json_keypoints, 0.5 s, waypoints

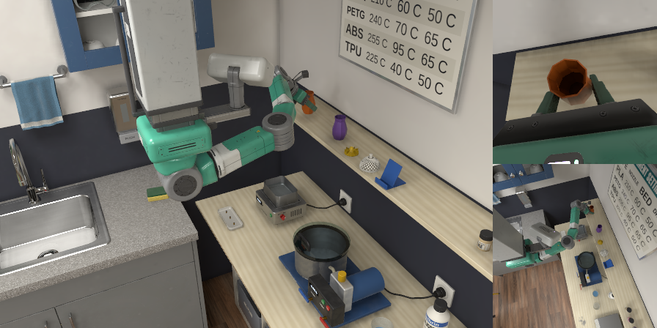R 651 369 523, 70 8 -71, 12 -99 0, 56. Base. Camera -241 -1208 1344, 30 80 -52, 92 -38 -5
{"arm": {"points": [566.9, 358.8, 608.0, 646.6, 406.5, 523.1, 655.8, 331.5, 523.2]}, "base": [0.0, 0.0, 0.000]}

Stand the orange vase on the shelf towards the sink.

{"arm": {"points": [585.2, 347.5, 584.2, 665.1, 393.4, 499.3, 673.8, 321.8, 499.5]}, "base": [0.0, -0.2, 0.000]}
